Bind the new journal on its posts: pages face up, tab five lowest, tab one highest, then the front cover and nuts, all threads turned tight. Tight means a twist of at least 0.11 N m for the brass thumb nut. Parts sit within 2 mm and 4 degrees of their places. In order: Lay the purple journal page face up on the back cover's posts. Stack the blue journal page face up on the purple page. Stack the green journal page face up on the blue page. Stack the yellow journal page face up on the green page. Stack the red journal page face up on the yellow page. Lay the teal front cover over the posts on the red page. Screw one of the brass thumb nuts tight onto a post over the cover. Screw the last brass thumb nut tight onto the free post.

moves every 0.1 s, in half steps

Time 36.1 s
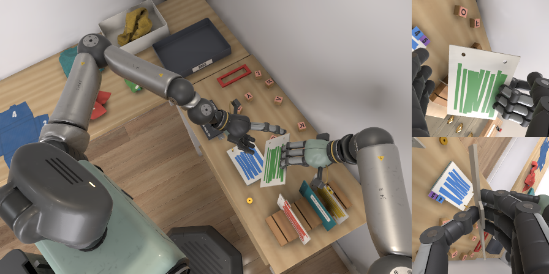C562 R529715334427566518434425509000t500492644i523507646m500507646r477507646e557643247 L516715353577563488563422492123t500571645i523430646m500430646r477431647e398652402

R497498500500502500500
hold
L497498500502500499500
hold
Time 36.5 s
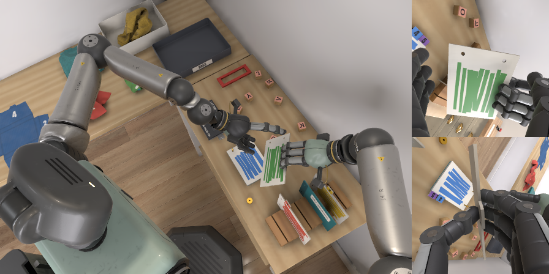C562 R529715334428566519434426510000t500492644i523507646m500507646r477507646e558644247 L516715353577563488562422491123t500571645i523430646m500430646r477431647e398652402

L497500500500500500500
L499500498
L505502496
Rm500486493 L512504496
L519510495503502500500
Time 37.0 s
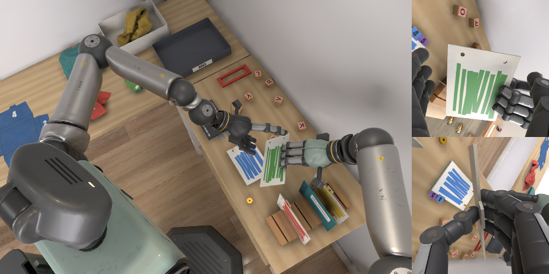C562 R529715334428567519434426510000t500492644i523507646m500506646r477506646e558644247 L518716353577563488562422491123t500571645i523430646m500430646r477431647e400653402

L525516493
L527518492501502502500
L523516494
L515512496
